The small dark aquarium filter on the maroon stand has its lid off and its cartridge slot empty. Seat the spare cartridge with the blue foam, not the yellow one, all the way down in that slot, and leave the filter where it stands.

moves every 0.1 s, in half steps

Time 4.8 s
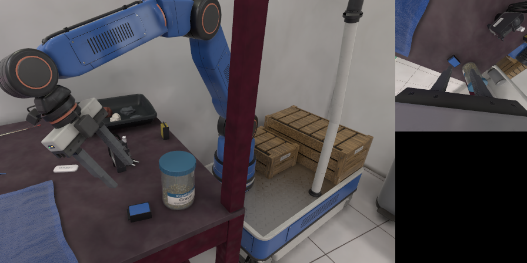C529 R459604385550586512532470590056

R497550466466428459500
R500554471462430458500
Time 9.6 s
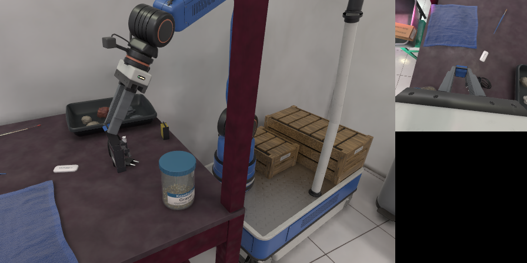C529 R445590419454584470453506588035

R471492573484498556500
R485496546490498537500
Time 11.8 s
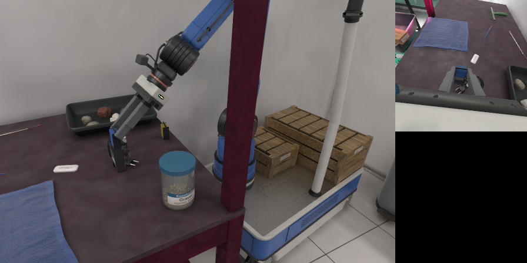C529 R446600428437570465452500588035

R502518501
R502520501
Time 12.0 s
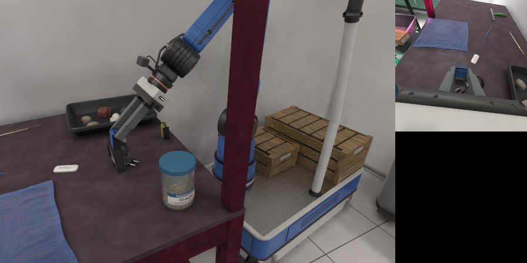C529 R446601428436568464452501588035

R502524499
R501516498
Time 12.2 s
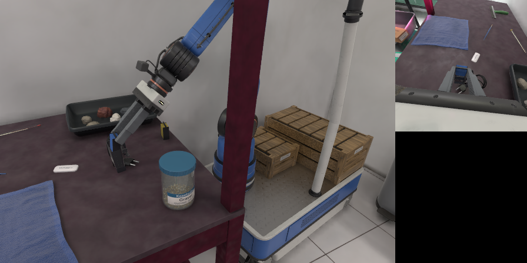C529 R446604428437569465452500588035

hold
hold
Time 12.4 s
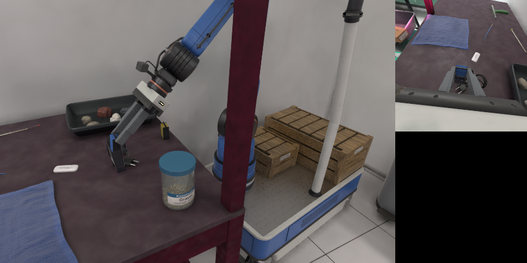C529 R446604428437570465452500588035

hold
R502500501
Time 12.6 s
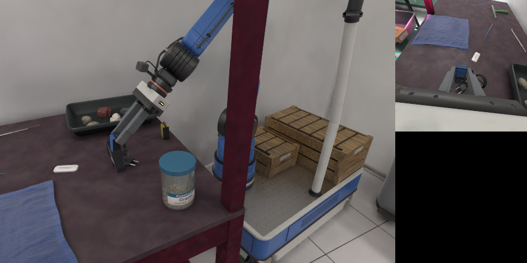C529 R446604428437570465452501588035

R502508501
R502516501500500500511
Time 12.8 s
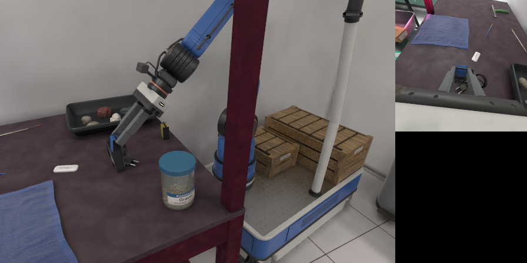C529 R446605428437570465452501588035

R500514500
R500506500
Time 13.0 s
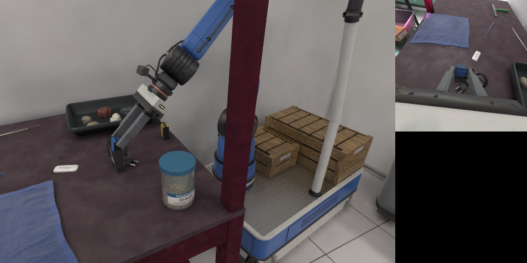C529 R446607428437570465452501588046

hold
R502494501502500499500
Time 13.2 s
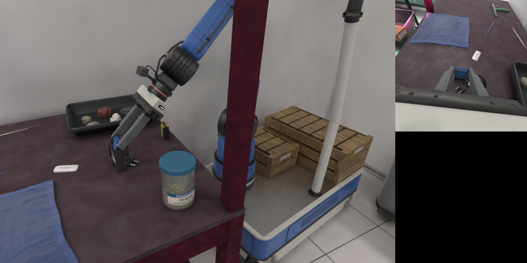C529 R446607428437570465452501588046

R502488501507500490500
R502480501512500479500
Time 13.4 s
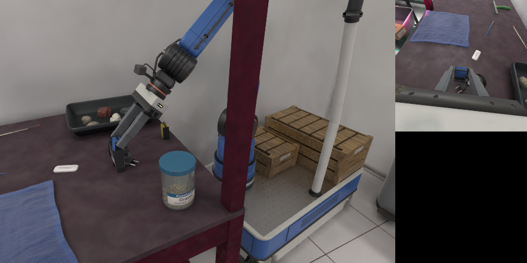C529 R446607428439572467452500588046

R502474501520500466500
R504468501525500455500
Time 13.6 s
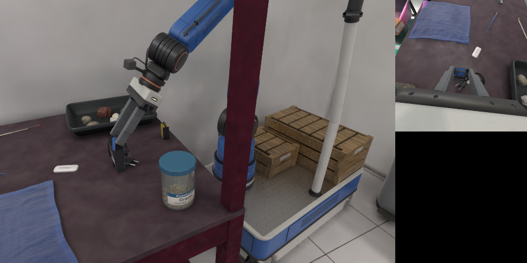C529 R446604428450582473452500588046

R506466500530498446500
R508476500534498439500
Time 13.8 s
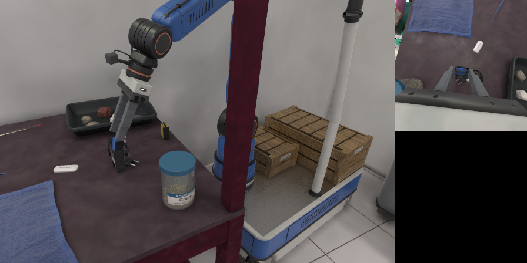C529 R446601429462590479452500588046

R506488500534498439468
R504496499529500448500
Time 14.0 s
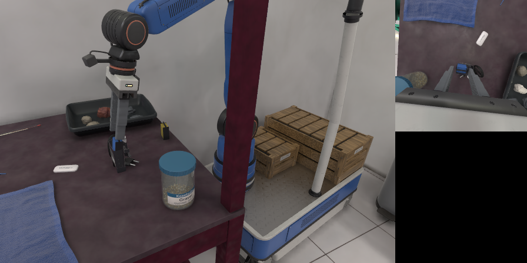C529 R447600428488599492452501588046

R504496501523500463460
R503496503514500481460
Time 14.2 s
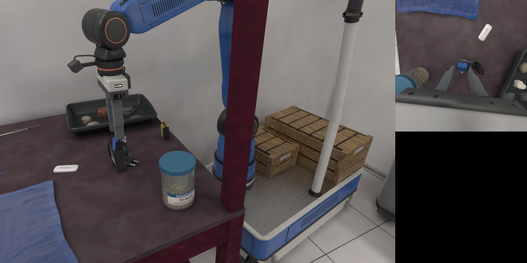C529 R447600428499600499452501588028

R501496502506500493460
R501496502500500500487
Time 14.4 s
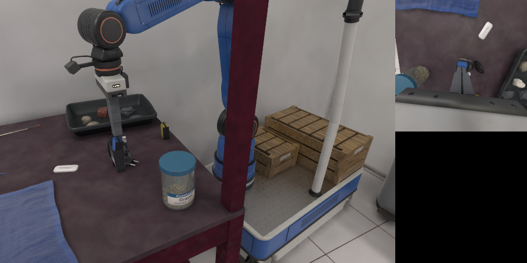C529 R447600428500600500452500588002

R500502500
R502512501
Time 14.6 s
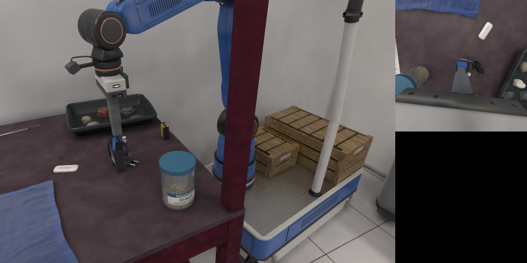C529 R447600428500600499452501588000

R502526501
R502532501
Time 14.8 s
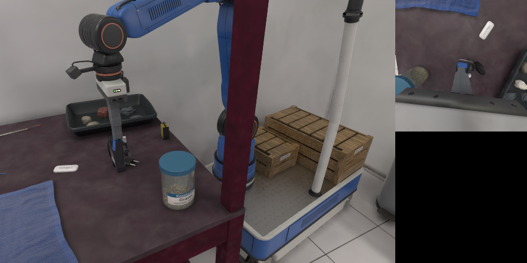C529 R447603428500600500452501588000

R500532500
R500534500
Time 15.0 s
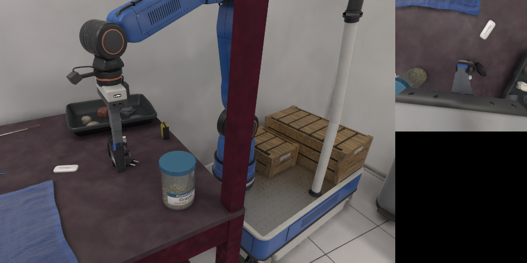C529 R447606428500600500452500588000

R502534501
R502532501
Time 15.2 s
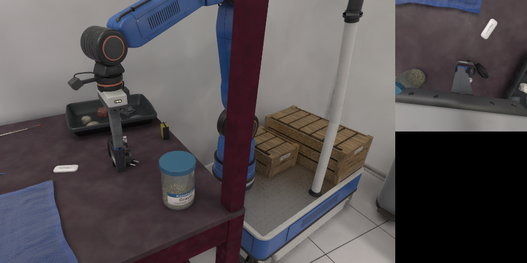C529 R447610428500600500452500588000

R502526501
R503522503
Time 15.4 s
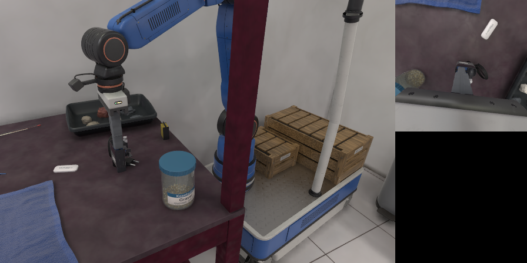C529 R447611428500600499452501588000

hold
hold
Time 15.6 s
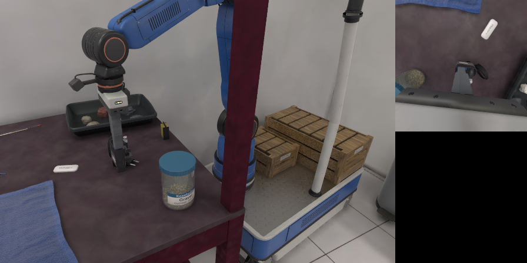C529 R447611428499600499452501588000

hold
R502522501
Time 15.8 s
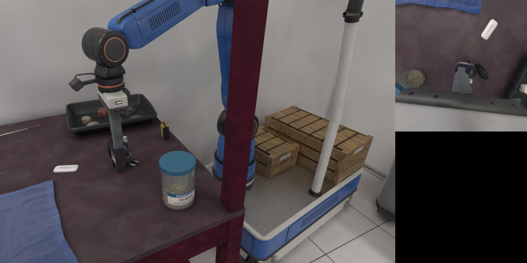C529 R447611428499600499452501588000

R498524499
R498526499
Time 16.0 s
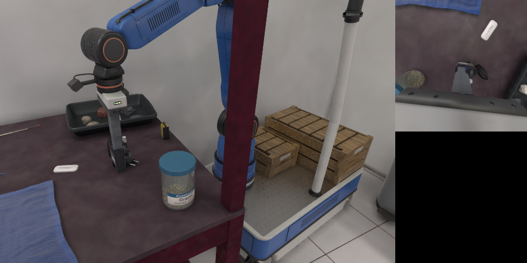C529 R446611428499600499452501588000

R500526500
R501528502
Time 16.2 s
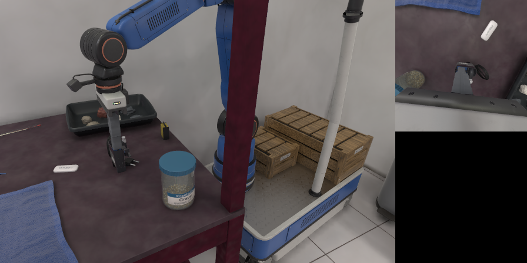C529 R446611428499600499452501588000

hold
hold
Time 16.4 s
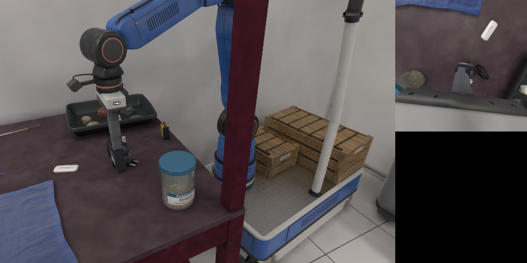C529 R446611428499600499452501588000

R502514501
R502498501
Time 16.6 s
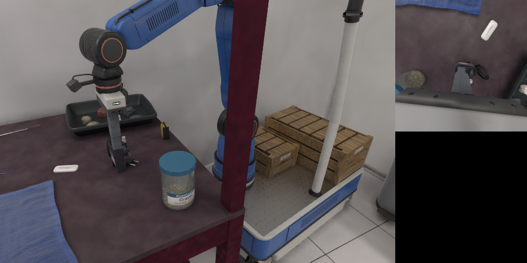C529 R446611428500600499452500588000

R504476501
R506452502500500500540
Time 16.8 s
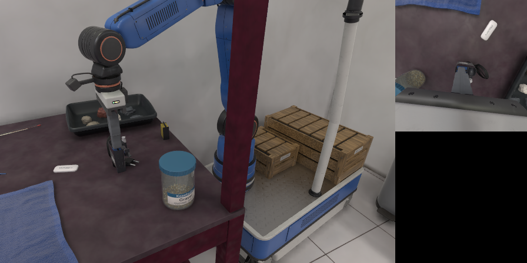C529 R446609428500600500452500588000

R511434505500500500540
R517432507500500500540
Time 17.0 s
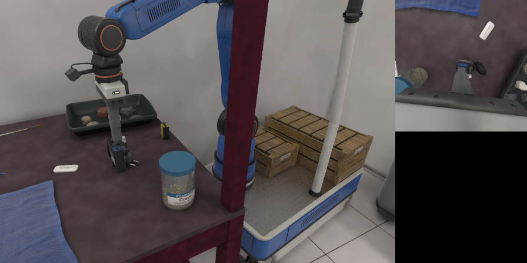C529 R447602428500600500452500588000

R523430513500500500540
R531434517500500500540
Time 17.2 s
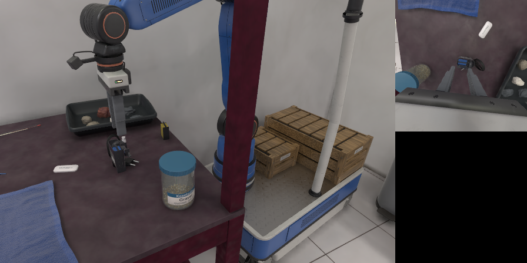C529 R449596429500600500452500588050

R527446516500500500531
R520460510
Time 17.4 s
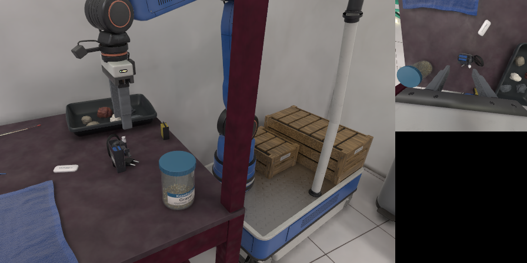C529 R452591431500600499452500588070

R511480505
hold
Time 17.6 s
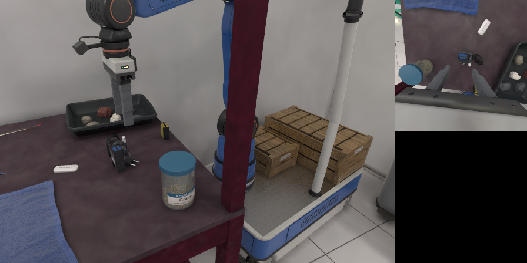C529 R453589431500600500452500588070

hold
hold
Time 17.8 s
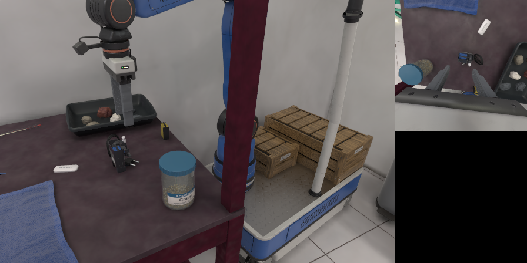C529 R453589431500600500452500588070

hold
hold
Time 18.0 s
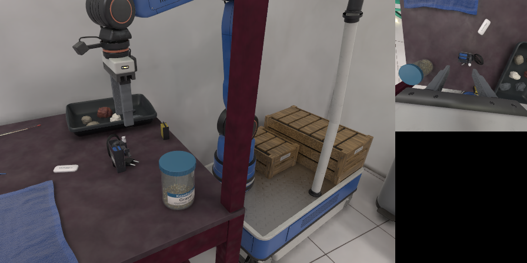C529 R453589431500600500452500588070

hold
hold
